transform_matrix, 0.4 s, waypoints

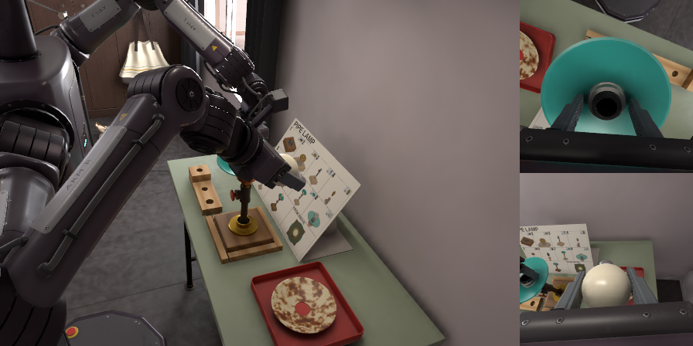R 484 -299 474, 73 20 -65, 18 -98 -10, 56. L 528 27 290, 0 0 -100, -27 96 0, 64. Base. Camera 225 -786 846, 32 76 -57, 94 -34 7
right matrix: 0.656 0.182 0.733 0.484 0.046 -0.978 0.201 -0.299 0.754 -0.098 -0.650 0.474; gripper: 0.056
left matrix: -0.963 -0.269 -0.001 0.528 -0.269 0.963 0.004 0.027 0.000 0.004 -1.000 0.290; gripper: 0.064
base: 0.000 0.000 0.000

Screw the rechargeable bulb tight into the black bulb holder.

right matrix: 0.702 0.314 0.639 0.492 0.264 -0.948 0.177 -0.246 0.661 0.044 -0.749 0.461; gripper: 0.051
left matrix: -0.946 -0.323 0.035 0.527 -0.323 0.946 -0.004 0.041 -0.032 -0.016 -0.999 0.347
